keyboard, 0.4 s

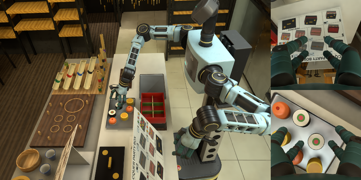R -176 1030 1010, -40 89 -21, -47 0 88, 99, tips 18 -66 129, 19 49 133, -19 37 131, -19 -37 131. L 139 777 485, -33 94 8, -24 0 -97, 34, tips 19 25 131, 19 -25 131, -19 -25 131, -19 25 131. Base. Camera 1898, -3 68 73, 100 5 0

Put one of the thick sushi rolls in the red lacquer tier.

R> z13 thumb 0 -8 -3 index 0 11 -2
